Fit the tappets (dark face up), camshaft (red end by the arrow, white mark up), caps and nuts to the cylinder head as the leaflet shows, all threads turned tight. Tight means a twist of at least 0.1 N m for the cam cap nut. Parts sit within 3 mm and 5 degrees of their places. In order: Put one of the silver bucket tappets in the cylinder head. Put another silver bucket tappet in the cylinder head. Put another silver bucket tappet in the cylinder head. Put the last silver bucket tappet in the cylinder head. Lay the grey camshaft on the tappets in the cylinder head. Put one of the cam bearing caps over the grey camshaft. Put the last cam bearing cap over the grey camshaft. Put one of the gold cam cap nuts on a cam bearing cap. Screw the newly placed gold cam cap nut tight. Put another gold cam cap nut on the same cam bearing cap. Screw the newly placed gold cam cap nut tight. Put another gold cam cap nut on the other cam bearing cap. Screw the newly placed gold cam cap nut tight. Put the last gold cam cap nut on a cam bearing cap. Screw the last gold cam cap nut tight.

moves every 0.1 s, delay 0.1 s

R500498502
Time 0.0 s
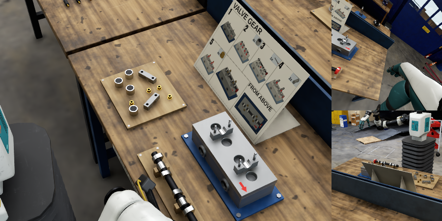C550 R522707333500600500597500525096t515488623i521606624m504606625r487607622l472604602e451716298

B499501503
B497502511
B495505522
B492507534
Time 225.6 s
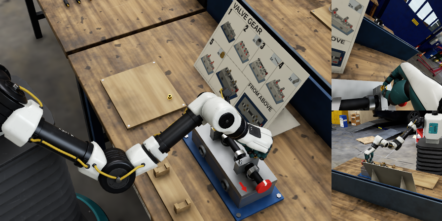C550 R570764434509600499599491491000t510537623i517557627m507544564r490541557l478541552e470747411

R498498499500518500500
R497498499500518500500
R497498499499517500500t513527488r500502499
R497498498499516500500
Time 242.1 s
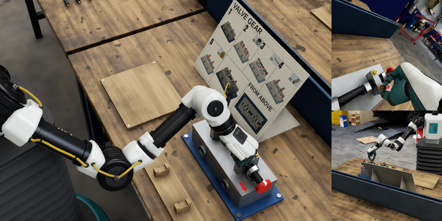C550 R558763427500600500584500445002t516534624i516557625m507545562r490543556l478542551e469749413

R498498500499521500500
R498499500500519500500t501509498i501492498
R498498500500513500500t500503499i500497499
Rt500499500i500501500
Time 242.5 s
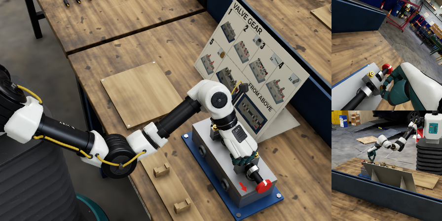C550 R558762427500600500568500427003t515533624i516557626m507545562r490543556l478542551e471747421

Rt500497500i500503500
Rt501497500i500503500
hold
Rt500499500i499503500m500500502r500499502l500499501
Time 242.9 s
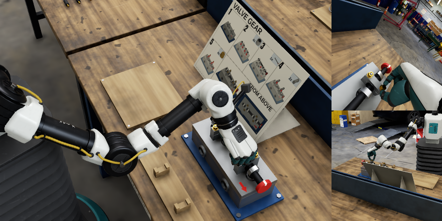C550 R558763427500600500567500426007t516531624i516560626m507545562r490543556l478542551e471747421

Rt499500500i499503500m500499505r500497503l501498503
R498498499m500497506r500498506l501498506
R491499493m500500505r500500505l500499504
R486499488501500500500m500500503r500500503
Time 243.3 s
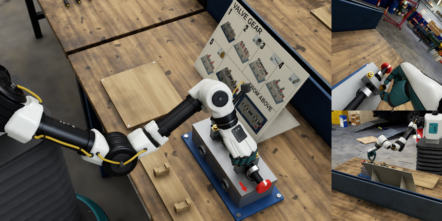C550 R558763427500600499567500426008t515530624i515563626m507543568r490541561l479540555e471747421

R500498490501499500500m500500502r500500502l500500502
R519497498500498500500m500500502r500500502
R523497516500497500500m500500502r500500502
R511499530500496500500m500500502r500500502l501500501
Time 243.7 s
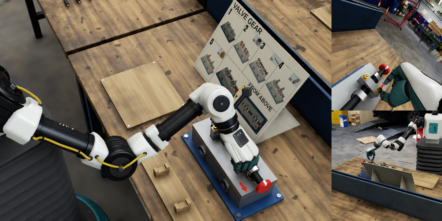C550 R560763423499600500568500427011t511527624i515564626m507543570r490541564l478540558e471747418

R491499526500496499500t509504500m499500502l501500501
R476499509500497500500t509506500m499500502
R474499485500497500500t502502500m500500502r500499501l500499501
R486497470500497500500
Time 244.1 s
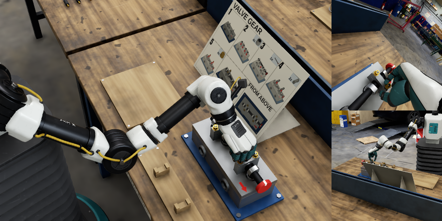C550 R556763430501600500573500431011t517531624i516570627m506543573r490541565l479539559e469749420

R504499474500497501500t498499500i499493498
R522497493500497500500t499499500
R523498518500497500500i500499500
R510499532500497500500
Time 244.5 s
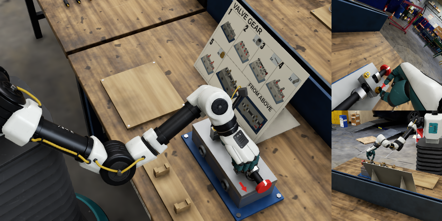C550 R560763423499600500575501434010t512529625i515563625m507543574r490540566l478539559e471747415

R489498527500496499500
R475498507500497499500t508505500
R476499482500497500500t502502500
R489498468500497500500t500501500
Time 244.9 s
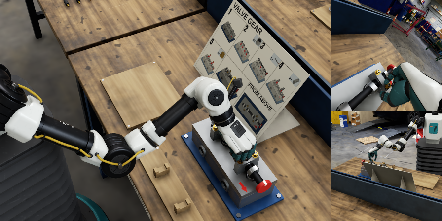C550 R556763430501600501578500438011t516530625i516570627m507543574r490540566l478539559e468750417

R507499474499497501500t499500500i499493498
R523497495500497500500
R521498521500497500500
R507499533500497500500
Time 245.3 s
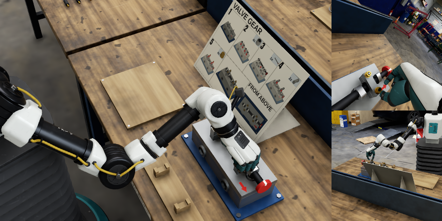C550 R561763424499600500581500441010t508528624i516563625m507543574r490540566l478539559e471747416

R487498526500497499500t508503500
R475498505500497500500t509505499
R477499480500497500500t502501500
R491498467500497500500
